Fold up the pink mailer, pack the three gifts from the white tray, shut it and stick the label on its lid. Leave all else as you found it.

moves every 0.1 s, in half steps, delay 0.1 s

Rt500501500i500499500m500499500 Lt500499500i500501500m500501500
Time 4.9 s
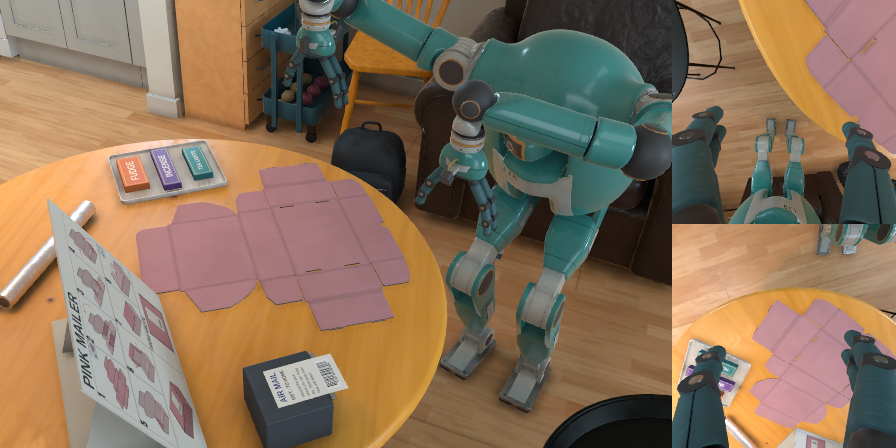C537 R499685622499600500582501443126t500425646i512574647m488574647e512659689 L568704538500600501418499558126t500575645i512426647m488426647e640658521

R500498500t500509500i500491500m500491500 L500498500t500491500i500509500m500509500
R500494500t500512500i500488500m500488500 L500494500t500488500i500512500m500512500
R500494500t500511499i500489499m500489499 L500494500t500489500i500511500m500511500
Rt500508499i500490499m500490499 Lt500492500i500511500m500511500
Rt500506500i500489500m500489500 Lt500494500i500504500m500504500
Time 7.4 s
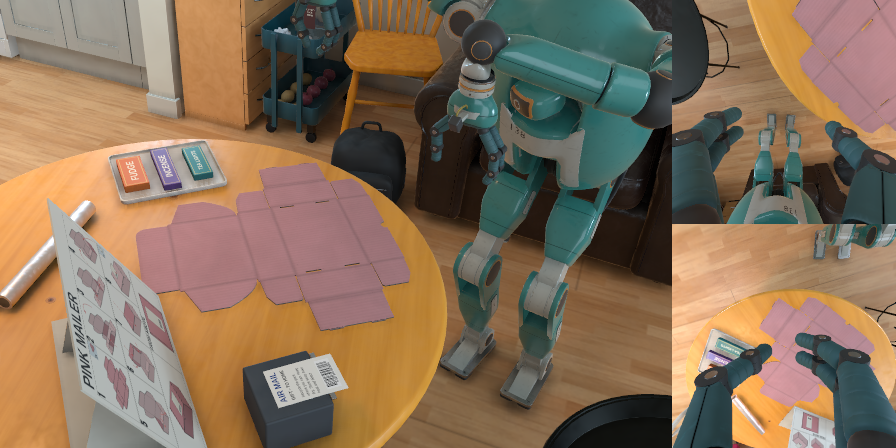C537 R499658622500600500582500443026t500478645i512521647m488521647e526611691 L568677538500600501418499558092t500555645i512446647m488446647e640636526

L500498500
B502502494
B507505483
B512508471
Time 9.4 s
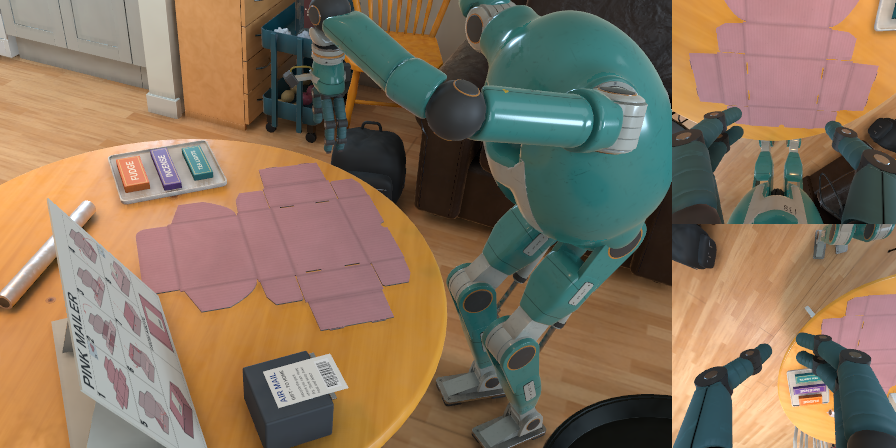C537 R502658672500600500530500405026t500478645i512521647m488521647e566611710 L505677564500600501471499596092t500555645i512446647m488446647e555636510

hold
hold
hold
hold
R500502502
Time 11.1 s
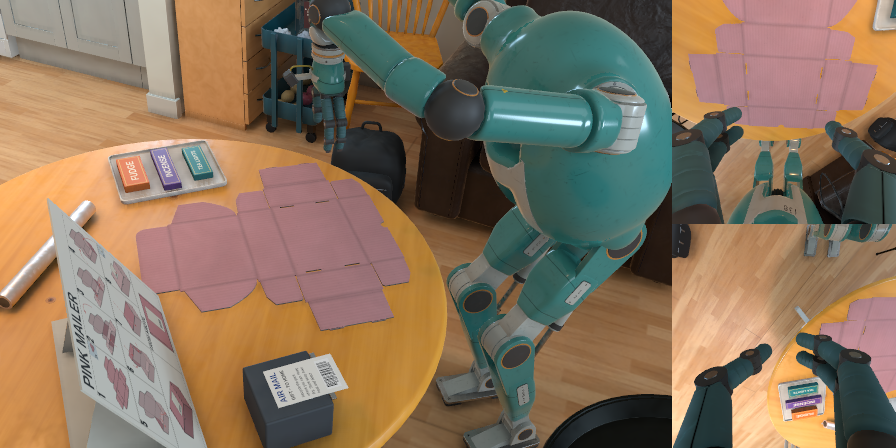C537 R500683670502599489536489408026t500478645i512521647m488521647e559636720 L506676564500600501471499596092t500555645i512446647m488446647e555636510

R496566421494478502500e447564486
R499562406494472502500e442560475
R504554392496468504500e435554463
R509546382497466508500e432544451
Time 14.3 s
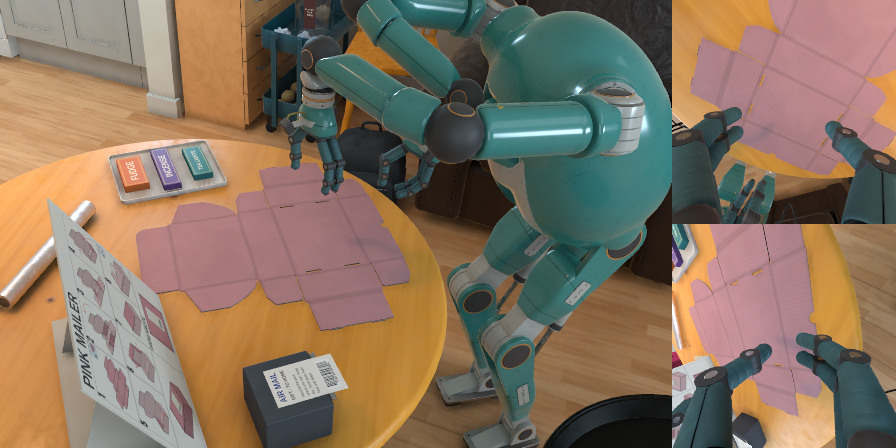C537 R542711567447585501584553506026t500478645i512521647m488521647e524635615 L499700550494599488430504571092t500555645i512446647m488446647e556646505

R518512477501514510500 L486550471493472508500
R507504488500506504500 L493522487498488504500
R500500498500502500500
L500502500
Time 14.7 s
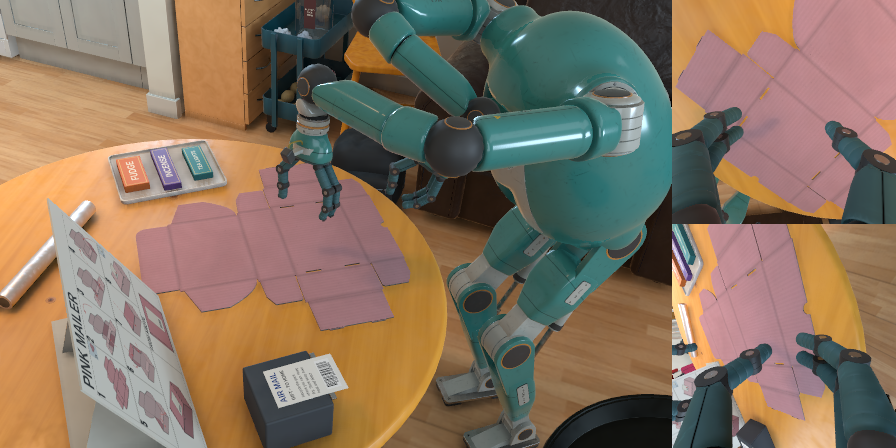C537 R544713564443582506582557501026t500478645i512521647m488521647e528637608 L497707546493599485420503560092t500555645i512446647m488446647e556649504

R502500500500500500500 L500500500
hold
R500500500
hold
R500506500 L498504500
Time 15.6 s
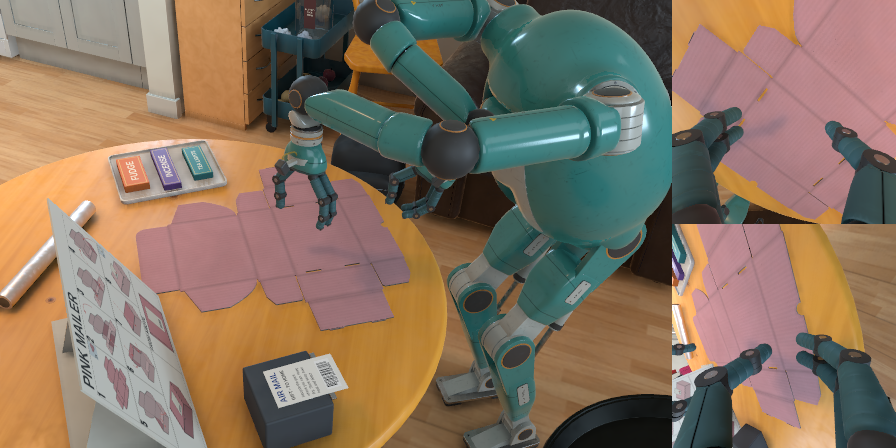C537 R545723563443582506582557500026t500478645i512521647m488521647e529642605 L495716545500599487421508561092t500555645i512446647m488446647e554654507

R502554496 L486562493503502482500
R502544498 L488562493506502480500
R500528498 L494552496505500488500
R500516500 L498538498
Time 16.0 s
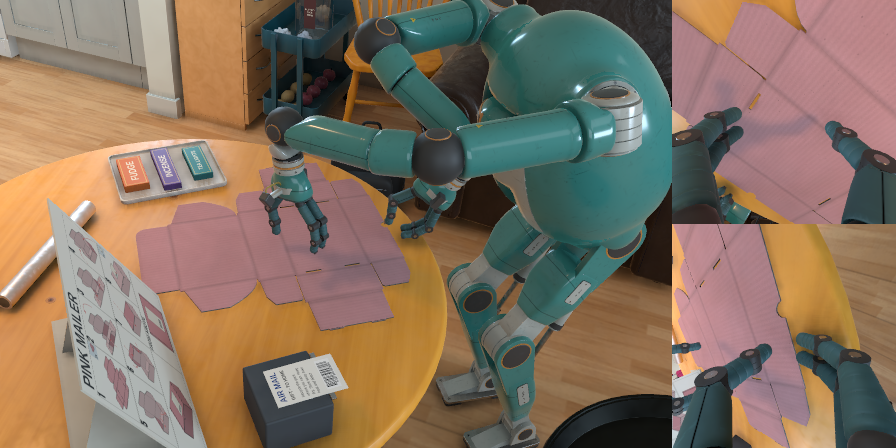C537 R545732563443582507582557500026t500478645i512521647m488521647e530650603 L493729543512599490423516562092t500555645i512446647m488446647e552662516

L500524500500500500500
L500516500
hold
L500502500
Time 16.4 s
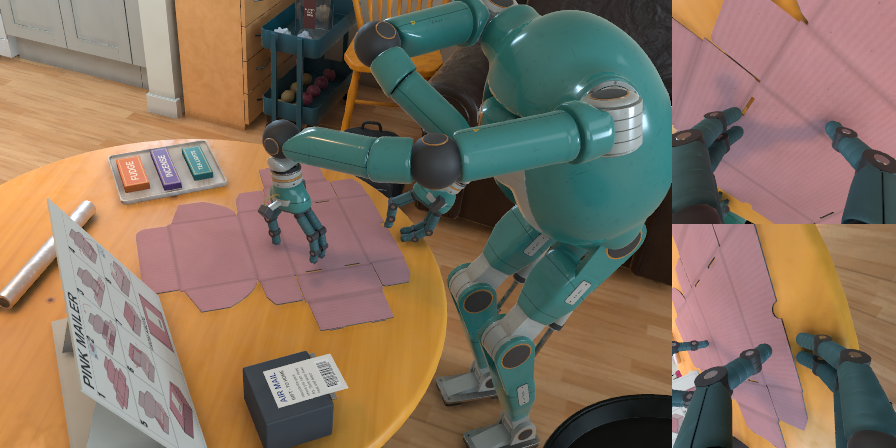C537 R545733563443582506582557500026t500478645i512521647m488521647e530650603 L493733543513599490423516562092t500555645i512446647m488446647e552664517

R500500500
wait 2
L500506500
L500512500
L500514500
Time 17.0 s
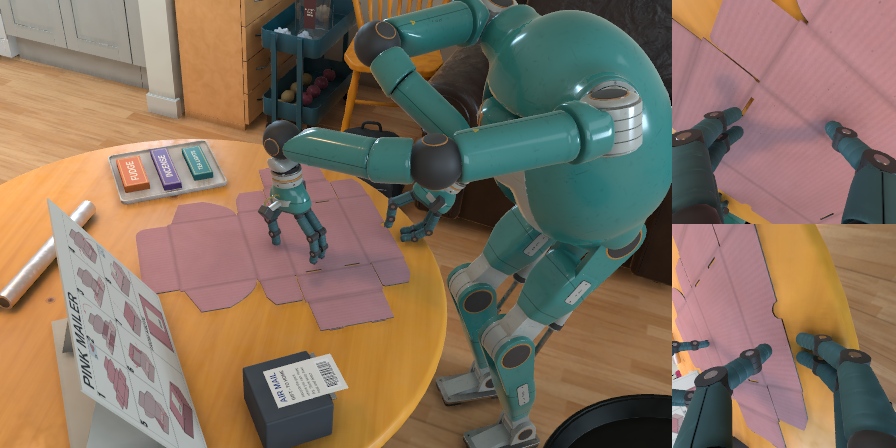C537 R545733563443582506582557500026t500478645i512521647m488521647e530650603 L493733543512599490423516562092t500555645i512446647m488446647e552664517

L500516500
L500520498
L502522498
L502524498
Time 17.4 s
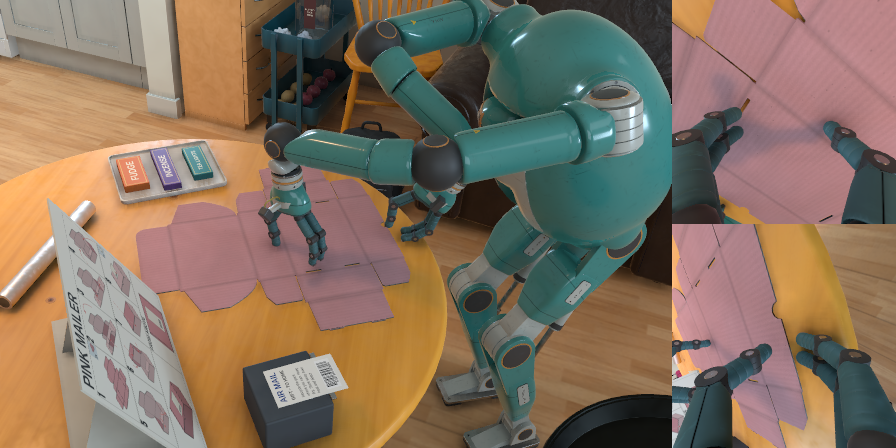C537 R545733563443582506582557500026t500478645i512521647m488521647e530650603 L492734544510599492423513562090t500553645i512446647m488446647e552665516

L504524496t500504501
L504526496t500505501
Lt500506501
Lt500507501
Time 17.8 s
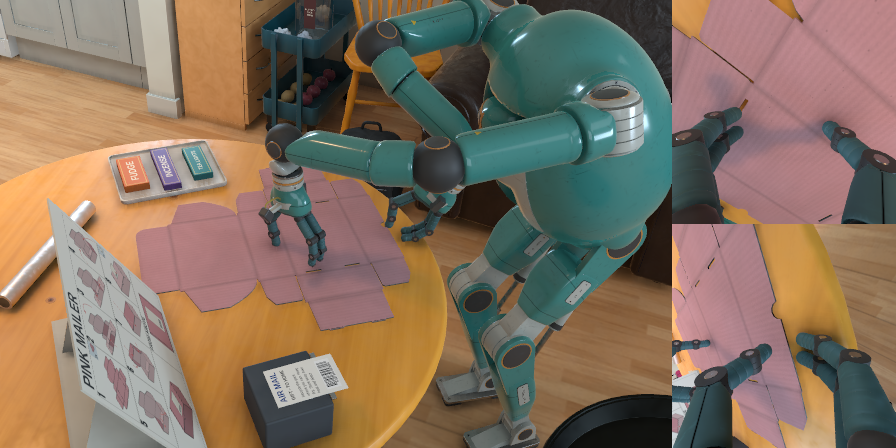C537 R546733563443582506582557500026t500478645i512521647m488521647e530650603 L492734544509599493423511562089t500552645i512446647m488446647e552665515

Lt500508500
hold
Lt500509500
Lt500509500
R496502500 L504528496t500510500
R496504500
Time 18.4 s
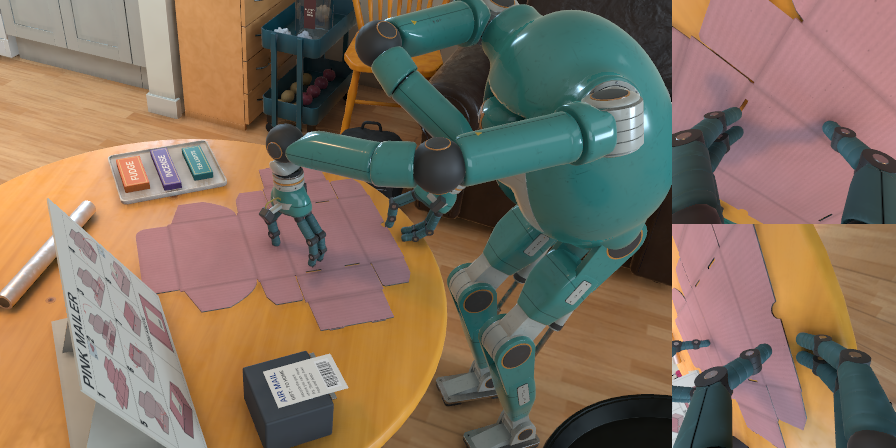C537 R546733563443582506582557500026t500478645i512521647m488521647e530650603 L492734544509599493423511562089t500553645i512446647m488446647e553665515

Lt500511500
R496506500
Lt500511500
Rm500501500 Lt500512499
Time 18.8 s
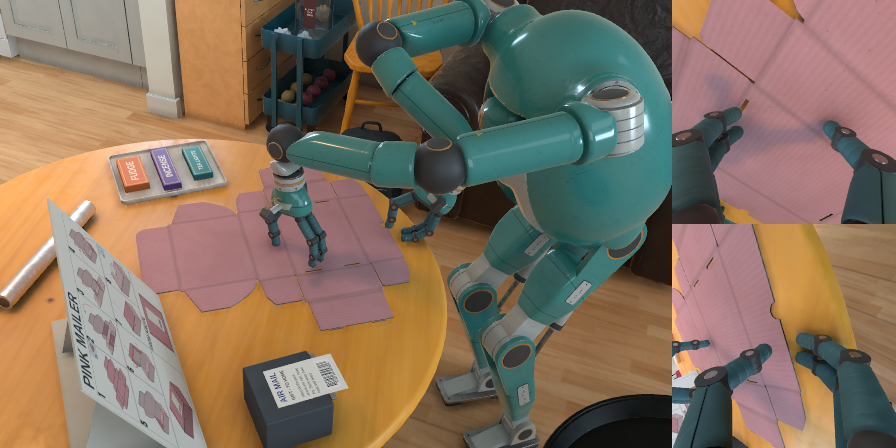C537 R546734563443582506582557500025t500478645i512521647m488520646e530651603 L492734544508599493423511562090t500553646i512446647m488446647e553665514

R490504497m500502500
R484504497 Lt500512499
R482504497 Lt500513499
R482504497i500501500m500503501
R482504497
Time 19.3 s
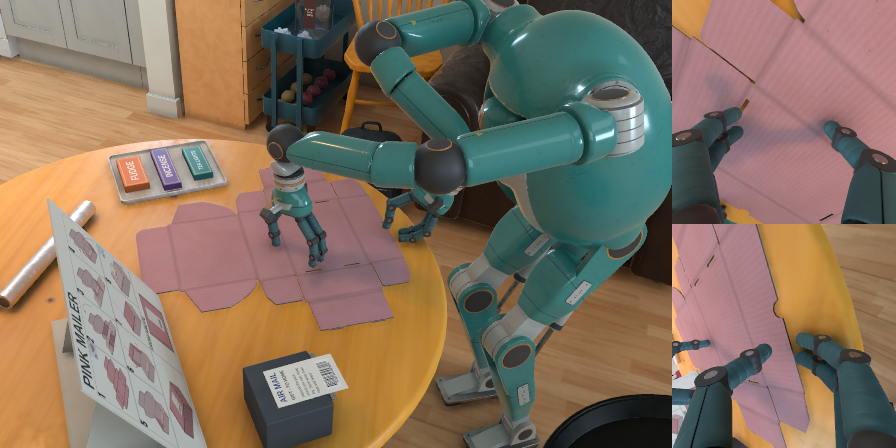C537 R544734562443582506582557500025t500478645i512521647m488520646e529650603 L492734544509599493423511562091t500554646i512446647m488446647e553665514

R484504497 Lt500513498
R486506497m500504501
R488506497 Lt500514498
hold
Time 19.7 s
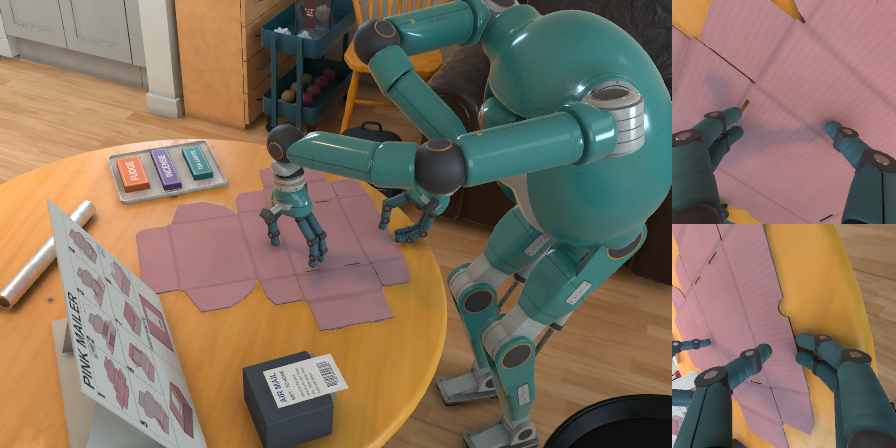C537 R542734562444582506582557500026t500478645i512521647m488521646e529650604 L492734543508599493423511562095t500558645i512446647m488446647e553665514

Rm500503502 Lt500509499
hold
Lt500508500
hold
R486502499 L502528500t500507500
R482500499498502500500m500504502 Lt500506500
R482500503486502497500
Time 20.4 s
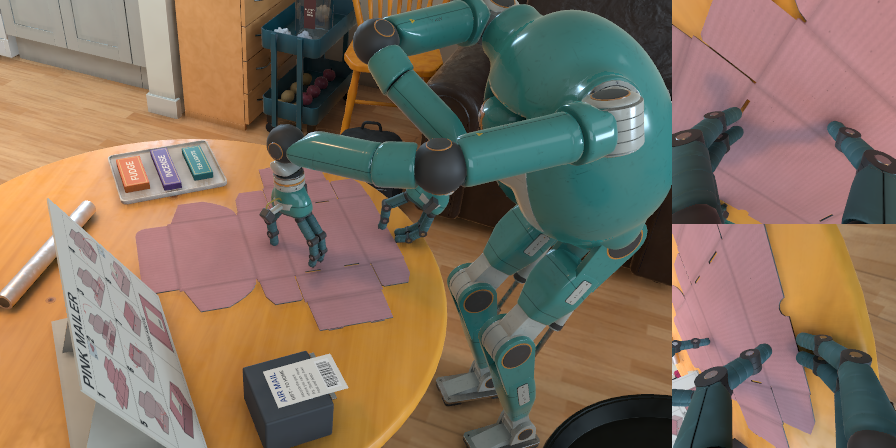C537 R541733562444583506583556500027t500478645i512521647m488523647e528650605 L492734543508599493422511562095t500558645i512446647m488446647e553665514

R486502505474502494500m500500501
R489504507469500492500 Lt500504500
R489502507469500492500m500496500 Lt500504500
R491500507467500491500m500495499 Lt500503501
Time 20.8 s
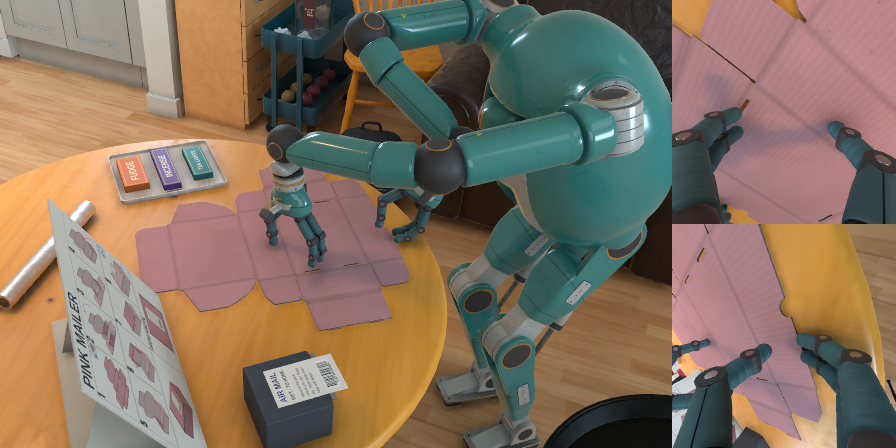C537 R540733563448585490586551490029t500478645i512521647m488527648e522650616 L492734544508599493422510562095t500558645i512446647m488446647e553665514

R493500508465500491500m500493499 Lt500503501
R493500508465498491500m500492498e474528572 Lt500502501
R494500506469496492500m500492498e478544579
R494500502478486498500m500491498e485544567 Lt500502500
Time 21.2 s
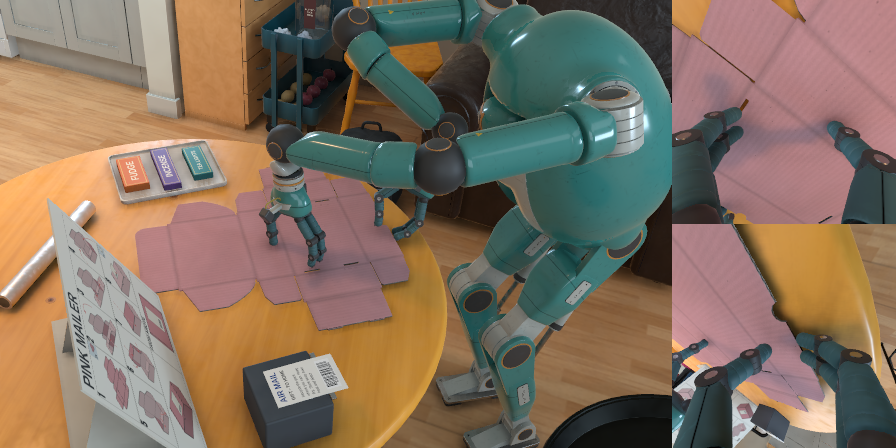C537 R540733564454583468589541479028t500478645i512521647m488525648e516656632 L492734544508599494422510562095t500558646i512446647m488446647e553665514

R492500499489478509500m500492498e493534546 Lt500501500
R492500499493474514500 Lt500501500
R492500499495472514500m500493497
R492500499495472514500m500493497 Lt500500501
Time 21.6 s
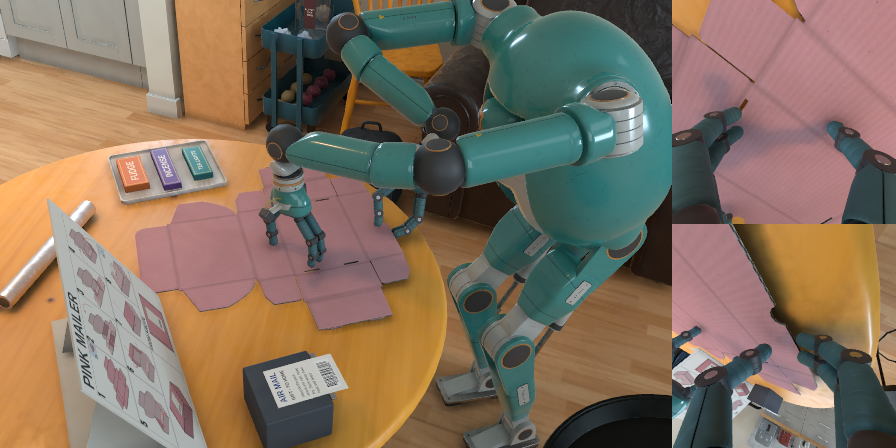C537 R539732564456577454589545491027t500478645i512522647m488522647e515660640 L492734544508599493422510562094t500557645i512446647m488446647e552665514

R494500500497472514500 L506530498
R494496498509476515500i500499500e501472490
R496490494519480515500 Lt500500501
R497490490523478516500 L508530497t500500501
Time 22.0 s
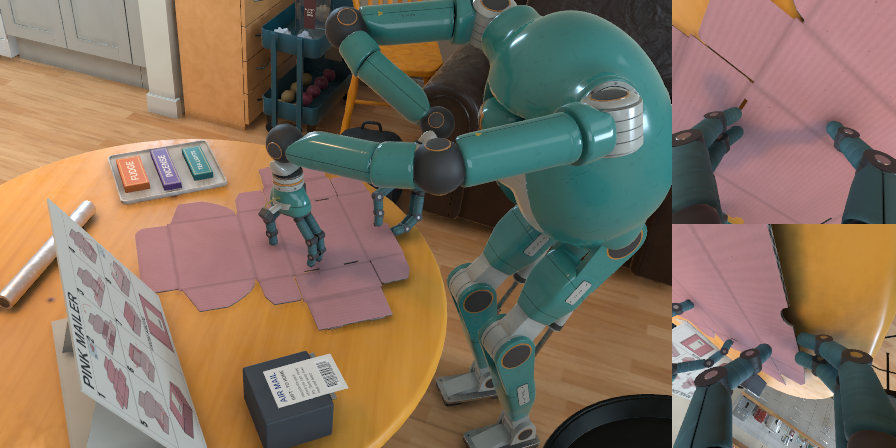C537 R539731563458574448584554509026t500478645i512523647m488519645e515655639 L491734544508599493422510562093t500556645i512446647m488446647e552665514

R497494492523476516500m500497500
R497496492523476514500i500497499m500499501e509456465 Lt500499501
R497498492521478512500m500500501e511460467
R496498494513486509500i500495499m500501501e508474477
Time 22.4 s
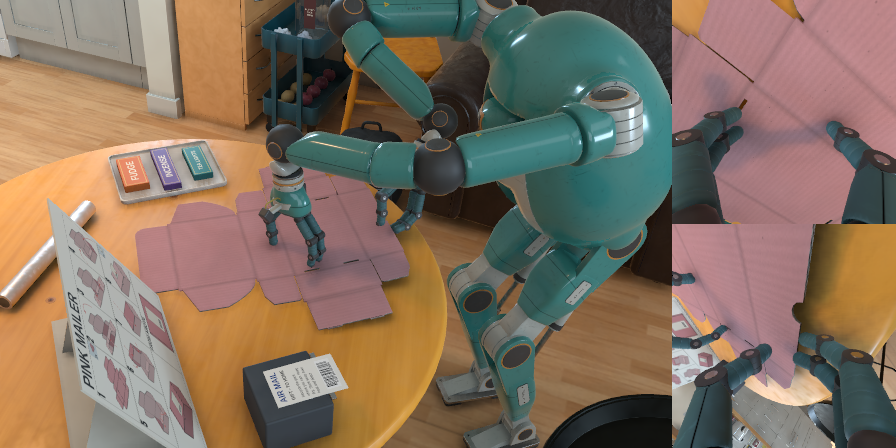C537 R540730562459578453574559533026t500478645i512524647m488517646e516646632 L492734544508599493422510562094t500557645i512446647m488446647e552665514

R496500498m500503500 Lt500498501
Ri500494498m500503500
Rm500503500
R494500498502500500500i500494498 L508530497493500491500t500498501
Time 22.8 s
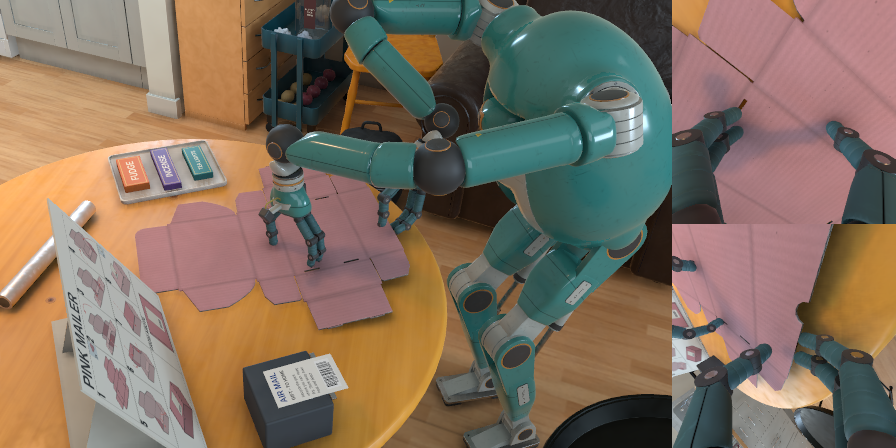C537 R540730562458579454571560538026t500478645i512523647m488520646e517645631 L491734544508599494422510562093t500556645i512446647m488446647e552665514

R494500496512492503500 L510534495498500498500
R495498492519486508500i500495499 L510536495504500502500t500498501
R495494492519486508500 L510536495508500505500
R492490493516490505500 L510536495508502507500t500497501
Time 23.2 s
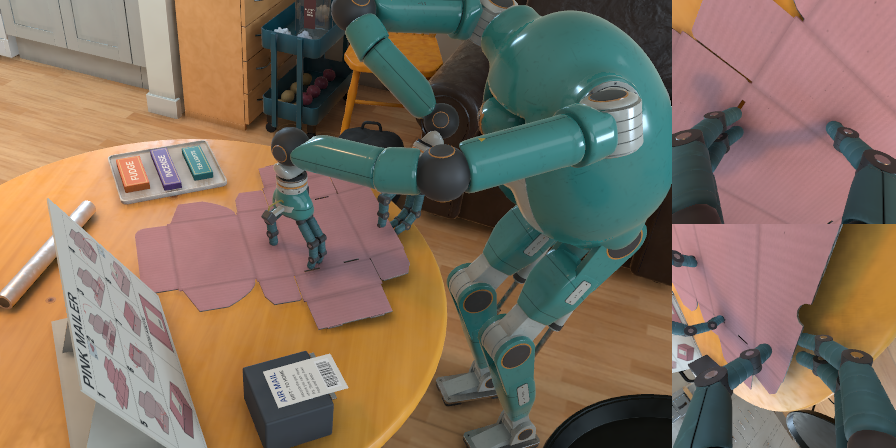C537 R540729561459581459566558548027t500478645i512522647m488521646e519641627 L492735544502600498422502562093t500556645i512446647m488446646e555666507

R488484493508494503500 L510534497504502506500
R486478493i500492498e506468502 L508534497504500504500
R480476494e505470508 Lt500500499m500499502
R475476492i500491498 Li500499501
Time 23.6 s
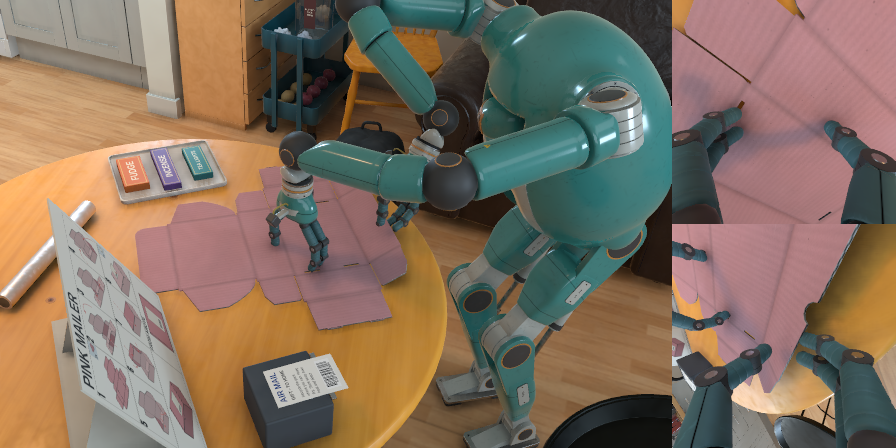C537 R538726560459583462563556554027t500478645i512524647m488521646e520635627 L492736544498600500422498563091t500554646i512446646m488446645e556666505

R469478492496506500500i500490497 Lt500501499
R465482491488512497500 Lt500501500
R457484491481516492500i500490497 Li500498501m500498502
R448488492477518490500i500491498
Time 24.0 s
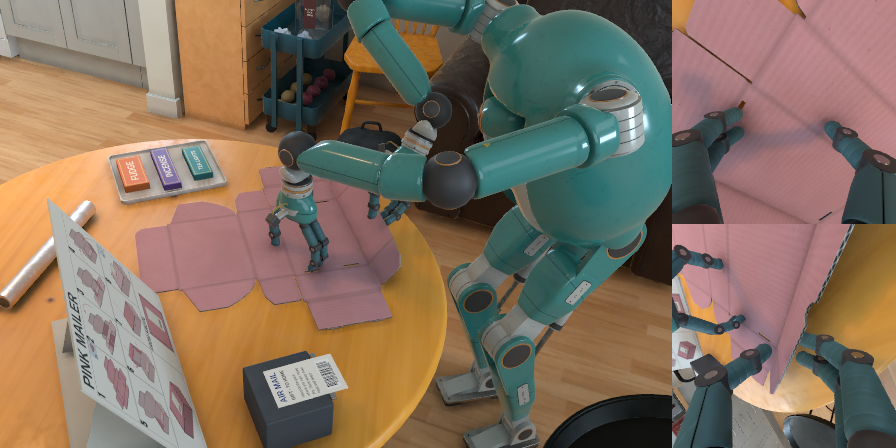C537 R532721559458581460567558546026t500478645i512522646m488521646e518634634 L492736543499600500422500563091t500555645i512447646m488447646e556666506

R444494492475518490500e488520549 Lm500497502
R445500490477518490500 Li500497501
R447506490483514493500i500495500 Lm500497502
R449512490488510495500i500497500 Lm500496502
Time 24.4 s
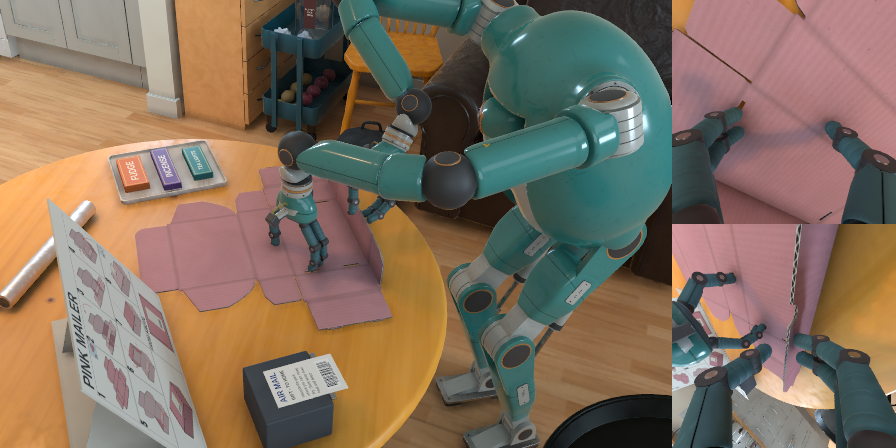C537 R522719557458577452577558527024t500478645i512517645m488521646e516639643 L492736544499600500422500563091t500555645i512447646m488447646e556666506

R455518489494506498500i500498500 Li500496501m500496502
R461520489i500498500e498512502
R471520492i500499500e498508500 Lm500496502
R478516494i500499500e498508500
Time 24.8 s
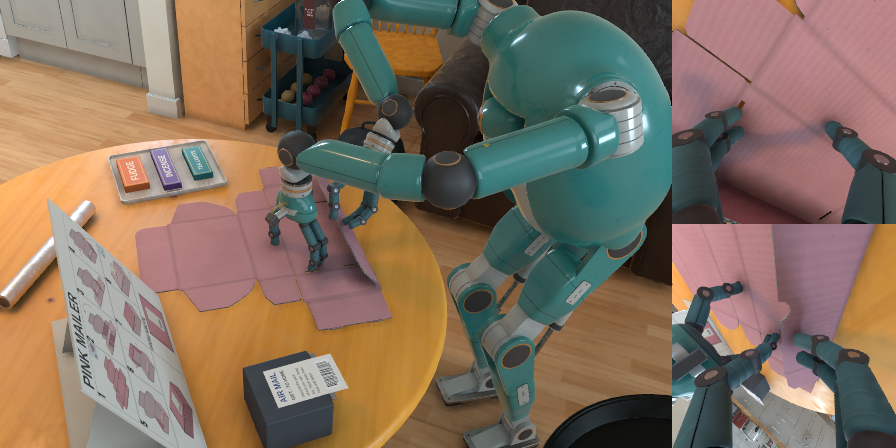C537 R514722555458576450578558522025t500478645i512518646m488521646e515642644 L492735544499600500422500563092t500555646i512447647m488447647e556666506

R486512497i500499501e498508502 Li500496500m500496501
Ri500500501e500506498 Lm500495501
Ri500501502
Ri500501502 Lm500494501
